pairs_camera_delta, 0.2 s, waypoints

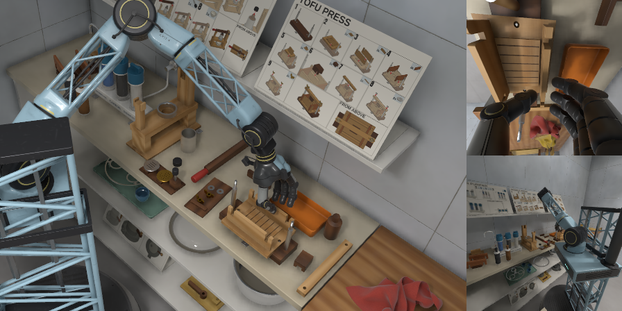R 138 148 1716, 22 79 57, 66 -55 51, 24, tips 0 -25 176, 30 22 178, 0 22 178, -30 23 178. Camera 1422, 9 -71 -70

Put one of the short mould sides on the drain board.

position x=+2 y=-8 z=-3 grip=-1 thumb thumb_x=+0 thumb_y=+0 thumb_z=+0 index index_x=+0 index_y=+0 index_z=+0 middle middle_x=+0 middle_y=+0 middle_z=+0 ring ring_x=+0 ring_y=+1 ring_z=+0
